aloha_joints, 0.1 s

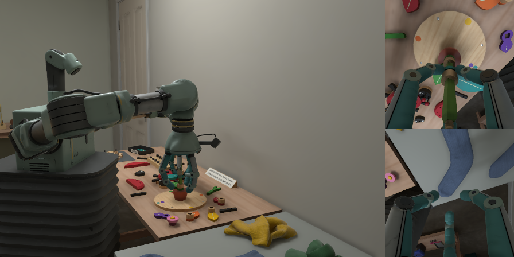R joints 115 46 -104 87 -112 118 -72, 528 -304 245, -1 0 -100, -31 -95 0, 43, tips 0 -30 147, 26 14 147, -25 15 146. L joints 99 41 -97 113 -117 104 -51, 454 184 124, -1 0 -100, 2 -100 0, 24, tips 0 20 146, 17 -10 146, -18 -10 146. Torso joints 313. Base. Camera 646 -1183 549, -10 98 -17, 99 10 1
[1.723, 0.722, -1.697, 1.971, -2.047, 1.822, -0.882, 0.17, 0.000, 0.020, 0.146, 0.017, -0.010, 0.146, -0.018, -0.010, 0.146, 2.013, 0.798, -1.814, 1.511, -1.961, 2.052, -1.255, 0.30, 0.000, -0.030, 0.147, 0.026, 0.014, 0.147, -0.025, 0.015, 0.146, 0.313, 0.000, 0.000, 0.000]

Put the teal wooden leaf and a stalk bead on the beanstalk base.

[1.708, 0.724, -1.702, 1.973, -2.058, 1.809, -0.875, 0.07, 0.000, 0.019, 0.145, 0.016, -0.009, 0.145, -0.016, -0.008, 0.145, 2.013, 0.798, -1.814, 1.511, -1.961, 2.052, -1.255, 0.30, 0.000, -0.029, 0.147, 0.026, 0.015, 0.147, -0.025, 0.014, 0.146, 0.313, 0.000, 0.000, 0.000]
